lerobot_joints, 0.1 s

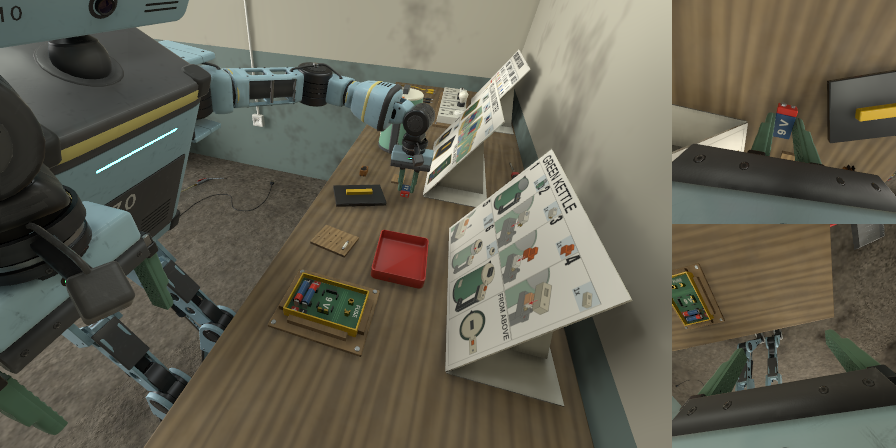R joints 139 62 -82 122 -66 106 -116, 382 -281 286, 1 1 -100, 0 -100 -1, 110. L joints 110 58 -92 67 90 -81 -79, 573 494 41, 1 0 -100, -100 -2 -1, 25. Torso joints 407. Base. Camera 611 -370 560, -22 75 -63, 95 31 4
{"right_j1.pos": 139.1, "right_j2.pos": 62.1, "right_j3.pos": -82.5, "right_j4.pos": 122.2, "right_j5.pos": -65.9, "right_j6.pos": 106.4, "right_j7.pos": -115.6, "right_grip.pos": 100, "left_j1.pos": 110.0, "left_j2.pos": 57.6, "left_j3.pos": -92.2, "left_j4.pos": 67.3, "left_j5.pos": 89.8, "left_j6.pos": -80.9, "left_j7.pos": -79.1, "left_grip.pos": 23, "t1.pos": 407.1, "forward.pos": 0.0, "left.pos": 0.0, "turn_left.pos": 0.0}

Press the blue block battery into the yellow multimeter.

{"right_j1.pos": 139.1, "right_j2.pos": 62.1, "right_j3.pos": -82.5, "right_j4.pos": 122.1, "right_j5.pos": -65.9, "right_j6.pos": 106.4, "right_j7.pos": -115.7, "right_grip.pos": 100, "left_j1.pos": 112.9, "left_j2.pos": 58.6, "left_j3.pos": -90.8, "left_j4.pos": 72.5, "left_j5.pos": 89.4, "left_j6.pos": -85.0, "left_j7.pos": -75.0, "left_grip.pos": 0, "t1.pos": 407.2, "forward.pos": 0.0, "left.pos": -0.1, "turn_left.pos": 0.0}
